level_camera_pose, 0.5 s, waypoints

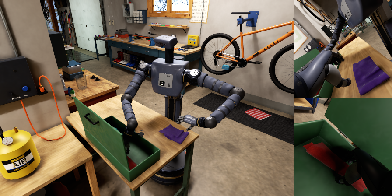R -179 887 869, -4 100 -6, -64 -7 -76, 60, tips 15 9 124, 21 84 126, 4 84 125, -12 85 122, -28 87 109. L 246 764 1032, -38 86 33, 65 51 -57, 64, tips 15 -7 124, 21 -86 125, 4 -86 125, -12 -87 122, -28 -89 109. Base. Camera 926, -1 46 89, 100 2 0
R455722467496600494436493424060t500500500i500500500m500500500r500500500l500500500 L561691508462586533565551443064t500500500i500500500m500500500r500500500l500500500 B500500500

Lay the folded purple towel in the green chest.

R456710468495600493436491424061t500499500l500501500 Li500501500r500501500
